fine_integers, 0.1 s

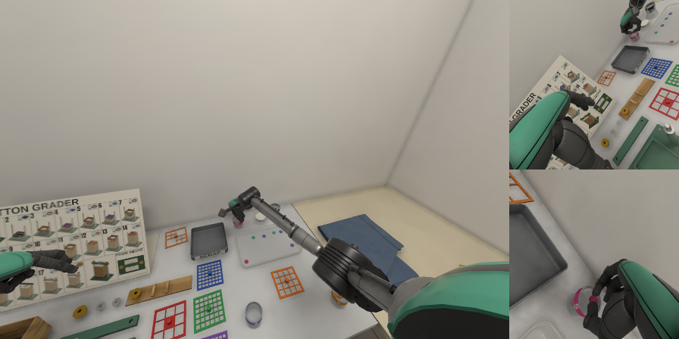R 651 -195 50, 3 -13 -99, 98 22 0, 3, tips 18 34 106, 19 58 108, 7 44 67, -10 41 60, -22 41 54. L 403 269 251, 1 0 -100, -87 49 -1, 96, tips 15 12 123, 24 -105 124, 6 -106 125, -10 -40 66, -22 -39 60. Base. Camera 105 -36 617, 80 -35 -48, -39 -92 2
65098,-19548,4989,18945,23664,-1251,258,1776,3370,10643,1887,5826,10787,657,4430,6739,-980,4110,5997,-2168,4051,5418,40287,26935,25068,-15878,27005,-26,9600,1512,1229,12299,2390,-10541,12434,596,-10621,12529,-1016,-3969,6599,-2171,-3860,5985,0,0,0

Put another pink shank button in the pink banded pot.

65083,-19545,5005,18942,23651,-1247,41,1775,3520,10593,1887,5677,10736,658,4440,6683,-996,4143,6047,-2139,4047,5397,40289,26944,25062,-15879,27007,-28,9600,1510,1199,12309,2308,-10568,12423,600,-10622,12529,-1024,-3976,6595,-2110,-3860,6028,6,-1,0
